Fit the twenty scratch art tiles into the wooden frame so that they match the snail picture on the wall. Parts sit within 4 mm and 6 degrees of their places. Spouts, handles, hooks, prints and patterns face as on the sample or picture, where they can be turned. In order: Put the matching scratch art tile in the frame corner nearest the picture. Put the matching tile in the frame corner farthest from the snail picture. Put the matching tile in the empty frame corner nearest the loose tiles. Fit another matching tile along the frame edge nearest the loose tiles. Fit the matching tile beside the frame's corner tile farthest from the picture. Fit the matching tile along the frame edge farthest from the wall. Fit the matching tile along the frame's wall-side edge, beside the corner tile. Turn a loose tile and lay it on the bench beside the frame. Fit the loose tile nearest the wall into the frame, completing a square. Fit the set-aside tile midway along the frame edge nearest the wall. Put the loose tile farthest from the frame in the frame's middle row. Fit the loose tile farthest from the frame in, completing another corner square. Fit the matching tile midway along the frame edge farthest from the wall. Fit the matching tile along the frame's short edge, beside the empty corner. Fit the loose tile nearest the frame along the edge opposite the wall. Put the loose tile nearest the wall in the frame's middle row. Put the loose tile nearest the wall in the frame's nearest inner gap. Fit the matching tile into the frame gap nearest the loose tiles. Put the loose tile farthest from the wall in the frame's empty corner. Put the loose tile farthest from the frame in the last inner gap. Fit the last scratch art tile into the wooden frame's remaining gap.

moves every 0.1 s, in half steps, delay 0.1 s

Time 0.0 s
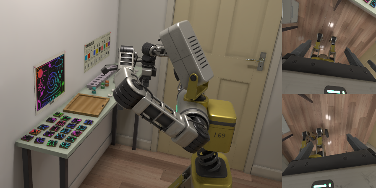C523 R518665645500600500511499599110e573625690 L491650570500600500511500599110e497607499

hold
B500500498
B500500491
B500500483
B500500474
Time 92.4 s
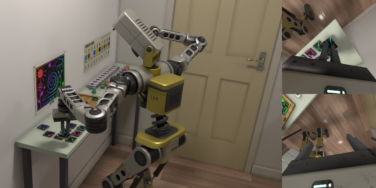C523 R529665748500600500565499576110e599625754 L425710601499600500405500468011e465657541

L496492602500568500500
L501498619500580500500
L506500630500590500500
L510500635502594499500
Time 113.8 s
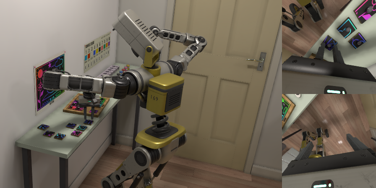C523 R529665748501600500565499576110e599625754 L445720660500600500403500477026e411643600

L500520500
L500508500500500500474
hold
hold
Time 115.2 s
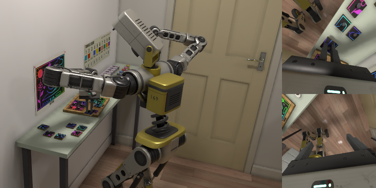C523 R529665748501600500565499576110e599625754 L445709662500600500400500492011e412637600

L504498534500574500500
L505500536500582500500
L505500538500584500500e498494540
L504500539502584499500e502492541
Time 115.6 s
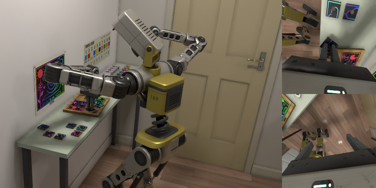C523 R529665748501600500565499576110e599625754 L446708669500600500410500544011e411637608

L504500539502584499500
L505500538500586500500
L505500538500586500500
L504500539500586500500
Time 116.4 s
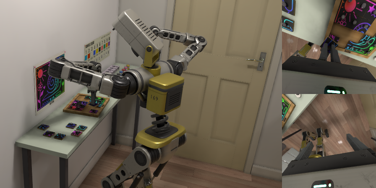C523 R529665748501600500565499576110e599625754 L448708686500600500517500599011e412637626

L504500539500586500500
L503502537500584500500
L504502534500576500500
L505506530500566500500
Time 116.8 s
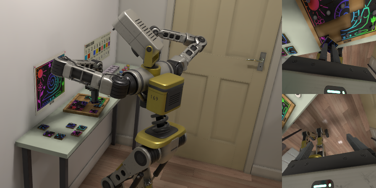C523 R529665748501600500565499576110e599625754 L448708694500600500573500568011e413638633

L503516524502554499500
L501526518502542499500
L502534512501526502500
L502536506501514502500
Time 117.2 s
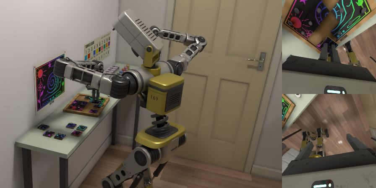C523 R529665748501600500565499576110e599625754 L449711700500600500595500533011e414641638

L499528502500508500500
L498516501
L500508500
hold
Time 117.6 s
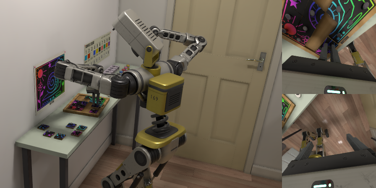C523 R529665748501600500565499576110e599625754 L449717701500600500597500525011e415644640

hold
hold
L500508500
L502518499
L504518499
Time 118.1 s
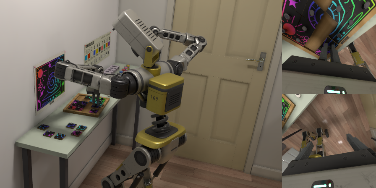C523 R529665748500600500565500576110e599625754 L449718701500600500597500525011e415645640

L504512499
L502506499
L500504500500500500515e500492500
Le500494500
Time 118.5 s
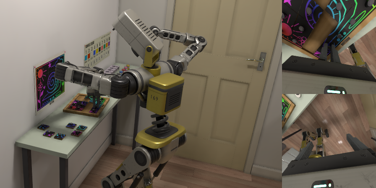C523 R529665748501600500565500576110e599625754 L450721701500600500597500526011e415646641

hold
L500500500
L500496500
L499480498
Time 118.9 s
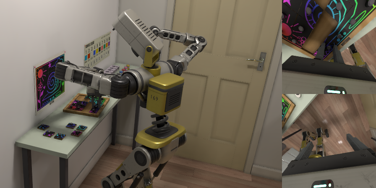C523 R529665748501600500565500576110e599625754 L450721701500600500597500526026e415646641

L497464497500498500500
L485456486502494499500
L473458473502488501500
L455470455505478503500
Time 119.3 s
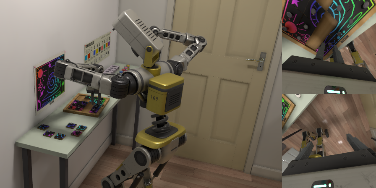C523 R529665748500600500565500576110e599625754 L449715699500600500596500528026e414642638

L442482440507470502500
L427492424507466504500
L415498415508462506500e493496375
L412502412508458506500
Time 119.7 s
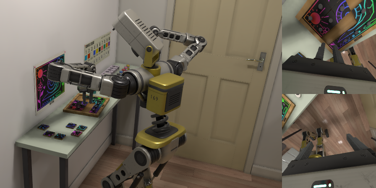C523 R529665748500600500565500576110e599625754 L436710687497600505588500547026e410640619

L414500411508458506500
L412500412509458508500
L412500410507458508500
L412500410505458509500
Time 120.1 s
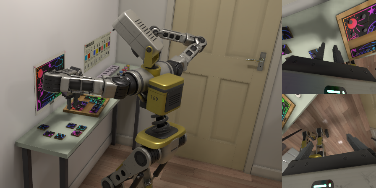C523 R529665748500600500565500576110e599625754 L417710667490599510569499572026e413643591

L412502412505458509500e539514421
L421502420502462508500e535510437
L433506431502468508500e531510451
L446516446502474508500
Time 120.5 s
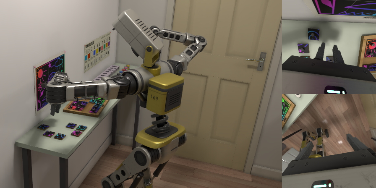C523 R529665748500600500565499576110e599625754 L398710648481598510544500590026e421646573

L458524459502480506500
L473530473501488504500
L485530486501494502500
L494522494
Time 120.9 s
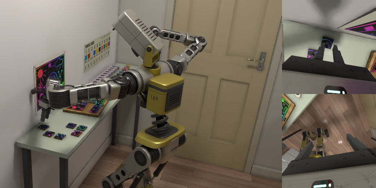C523 R529665748501600500565500576110e599625754 L389715639476597508530500595026e425648567

L498516499
hold
hold
hold
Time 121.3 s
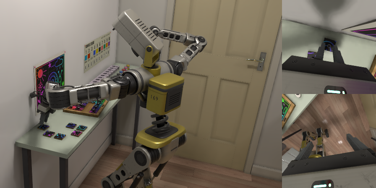C523 R529665748500600500565500576110e599625754 L388719638475597508529500596026e425649568

L502514501
L502526501
L500522500
L498508501500498500474
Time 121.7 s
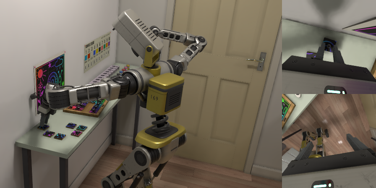C523 R529665748501600500565499576110e599625754 L388722638475597508529500596026e424649568

L500502500
hold
hold
L500498500
L500482500
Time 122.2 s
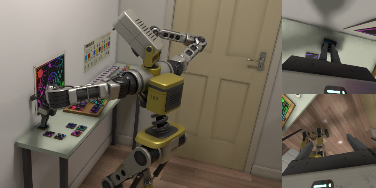C523 R529665748501600500565499576110e599625754 L388723638475597507528500596011e424649569

L500462500
L502446501500498500500
L506442506500492500500
L514454517500478500500
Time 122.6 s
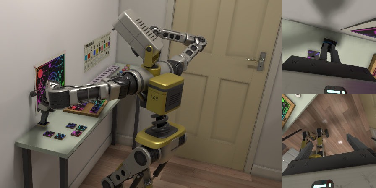C523 R529665748501600500565499576110e599625754 L388715638475597507528500596011e425649567

L521468529500464500500
L532482543500446500500e467478550
L541492552500432500500
L550498560498422501500
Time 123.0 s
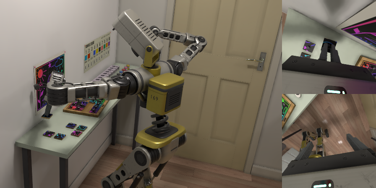C523 R529665748501600500565499576110e599625754 L393708644474597501501500600011e421646574

L558502566500412500500
L561500569502408499500
L561500569502408499500e476488606
L559500570500408500500e485490607
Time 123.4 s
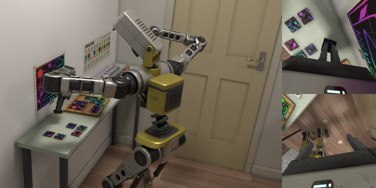C523 R529665748501600500565499576110e599625754 L405708658479597485442500581011e412642596

L558500568500408500500e493500599
L558502568502408499500e500506588
L557502568502408499500e505504576
L555500571502408501500
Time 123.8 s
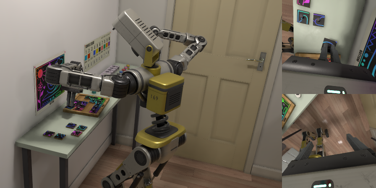C523 R529665748501600500565499576110e599625754 L418708673494596474403500525011e410641617

L553498571501408502500
L549500571500408500500
L545500572500410500500
L541500573500410500500
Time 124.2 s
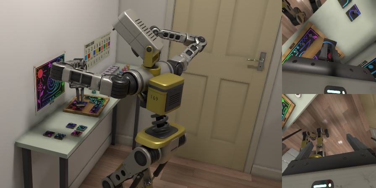C523 R529665748501600500565499576110e599625754 L431708691513596477413500450011e413643634

L537500574502410499500
L529502568502418499500
L523506560500428500500e511500530
L517516547500442500500e510500524
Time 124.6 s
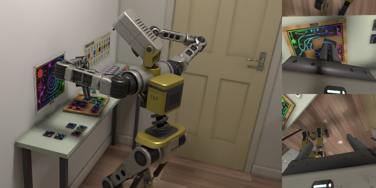C523 R529665748501600500565499576110e599625754 L438708705524596488454500411011e415645640

L509526537501456502500
L505532524501472502500
L502534514500484500500
L502528506500492500500
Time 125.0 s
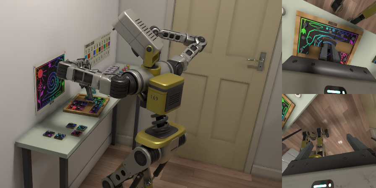C523 R529665748501600500565500576110e599625754 L441713713526597497487500401011e417646645

L501516502
L500508500
hold
hold
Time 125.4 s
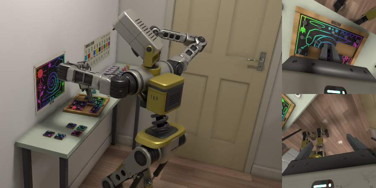C523 R529665748500600500565500576110e599625754 L441717714526597498491500400011e417648646

hold
L500502500
L500506500
L502510499
L500512500
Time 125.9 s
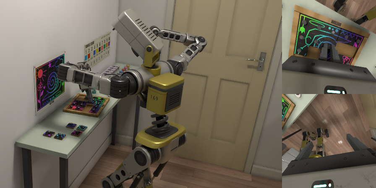C523 R529665748501600500565499576110e599625754 L441718714526597497491500400011e417649646

L500512500
L502510499
L502508499
L502504499500498500515
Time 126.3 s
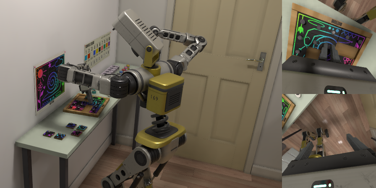C523 R529665748501600500565499576110e599625754 L441720714526597497491500400011e417650646

L500502500
L500500500500500500500
hold
L500496500
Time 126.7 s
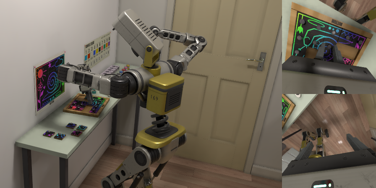C523 R529665748501600500565499576110e599625754 L441721714526597498491500400026e417650646

L499482498
L498466494500504500500
L494458481501514502500
L491460463501524504500
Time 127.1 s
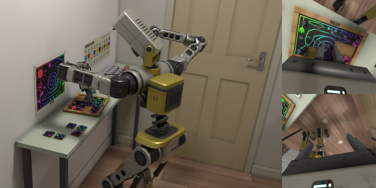C523 R529665748501600500565500576110e599625754 L441716713525597497489500401026e417648645

L486470440501540504500
L477482419502554506500
L469492399502568508500
L463498386502578508500
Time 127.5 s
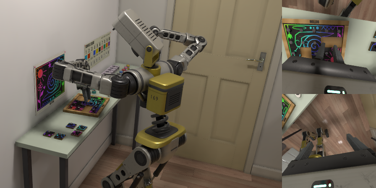C523 R529665748501600500565500576110e599625754 L437710698519598491456500410026e413644635

L460500383504580507500
L456500384506582505500
L452502383507582504500
L450502386507582504500e514502374
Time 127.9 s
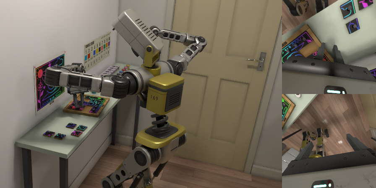C523 R529665748500600500565500576110e599625754 L428710672507599487412500452026e410643613

L447500389507582502500e527506368
L445500389508582500500e542514370
L441500389508582500500e556520370
L438500394508582500500e565522384
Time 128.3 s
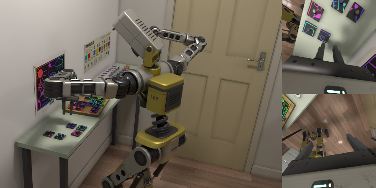C523 R529665748500600500565500576110e599625754 L416710648500600493401500511026e416645584

L442502405506574498500
L447506416505564496500
L457516434503552497500
L466526452501540498500
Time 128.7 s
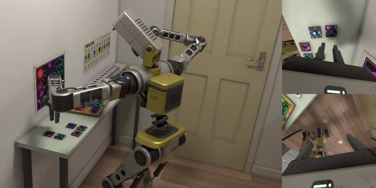C523 R529665748500600500565500576110e599625754 L404711628499600499419500559026e429649563

L478532469501526498500
L488532483502514499500
L495526491500506500500
L498518499
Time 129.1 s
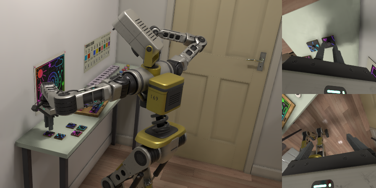C523 R529665748500600500565500576110e599625754 L399718622500600500431500572026e433650559

hold
hold
hold
hold
L500514500
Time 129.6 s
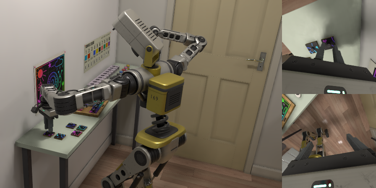C523 R529665748501600500565499576110e599625754 L399719622500600500431500572026e433650559

L502526499
L500522500
L500510500500500500474
hold
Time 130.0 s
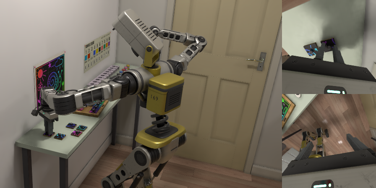C523 R529665748501600500565499576110e599625754 L399723622500600500431500572025e432651560

hold
hold
L500496500
L500480500
L500460500
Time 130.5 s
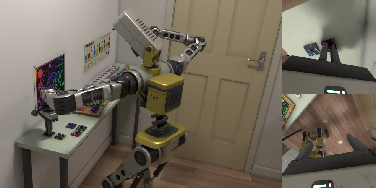C523 R529665748501600500565499576110e599625754 L399723622500600500431500572011e432651560

L501446504500502500500
L505442511500506500500
L513452528500514500500
L522466545500524500500
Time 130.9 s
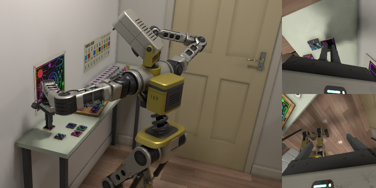C523 R529665748501600500565499576110e599625754 L400711623500600500433500575011e432650560

L531482566500534500500
L540492582500542500500
Re500502500 L548498596500550500500e445476573
L552500608500556500500
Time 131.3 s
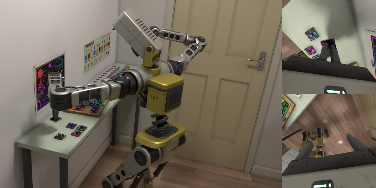C523 R529665748501600500565499576110e599625754 L406708636500600500452500588011e426648567

L553498611500558500500
L555502611499556498500
L552500609502556499500
L553500611502558499500
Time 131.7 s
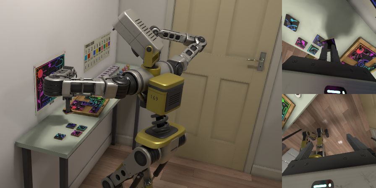C523 R529665748501600500565499576110e599625754 L418708660500600499493501600011e414643589

L555500611502558499500e485484622
L552500609502556499500
L547502599500550500500
L543506585500544500500
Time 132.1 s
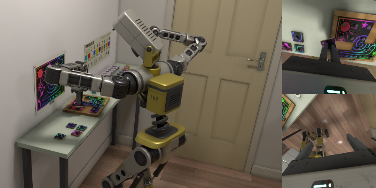C523 R529665748501600500565499576110e599625754 L430708684500600500536500593011e410640616

L534516569502536499500
L525528553502526499500
L516534533502518499500
L510534518500510500500
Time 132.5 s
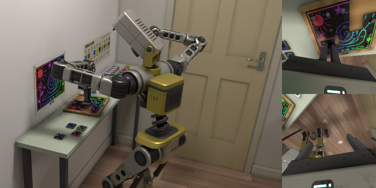C523 R529665748501600500565499576110e599625754 L437711700500600500560500580011e413643634

L502528508
L501518502
L499508498
hold
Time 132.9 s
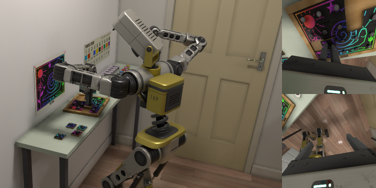C523 R529665748501600500565499576110e599625754 L439717703500600500564500577011e414646637

hold
hold
L492502502
L485502505
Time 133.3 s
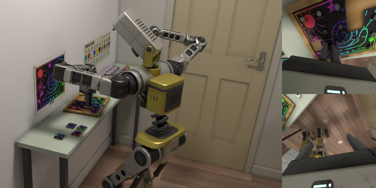C523 R529665748500600500565500576110e599625754 L438718703500600500564500577011e413646637

L482504503
L484502503
L488502502
L492502502
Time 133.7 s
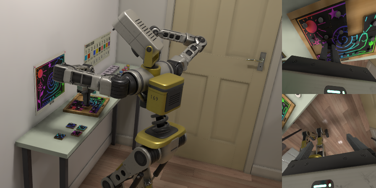C523 R529665748501600500565500576110e599625754 L435718703500600500564500577011e413647636

hold
hold
L508498498
L516496497
